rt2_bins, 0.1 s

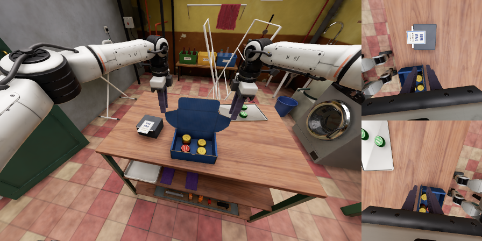R 597 -184 1011, 0 0 -100, -100 4 0, 30. L 610 138 1011, 0 0 -100, 100 -3 0, 30. Base. Head 6 43. Camera 152 9 1366, 73 8 -68, 11 -99 0

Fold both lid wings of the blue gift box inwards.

0 128 131 124 128 128 127 195 128 125 124 128 128 127 194 128 128 128 128 128
